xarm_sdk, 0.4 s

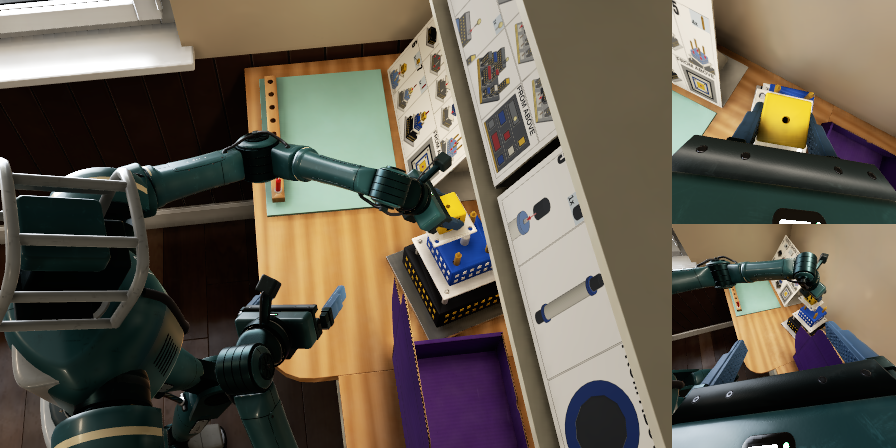R 364 -61 516, 46 69 -56, 89 -32 33, 110. L 678 164 296, 62 12 -77, 19 -98 0, 54. Base. Camera 329 -590 1623, 8 50 -86, 98 -19 -1
right.set_servo_cartesian([364.2, -61.0, 515.8, 149.7, -49.7, 94.0])
right.set_gripper_position(850)
left.set_servo_cartesian([678.4, 163.6, 296.4, 179.8, -39.3, 11.2])
left.set_gripper_position(416)
base.move(0.0, 0.0, 0.0)

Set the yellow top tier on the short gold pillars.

right.set_servo_cartesian([364.2, -61.1, 515.9, 149.7, -49.7, 94.0])
left.set_servo_cartesian([704.8, 154.2, 289.1, 180.0, -39.1, 11.8])
left.set_gripper_position(339)
base.move(0.0, 0.1, 0.0)
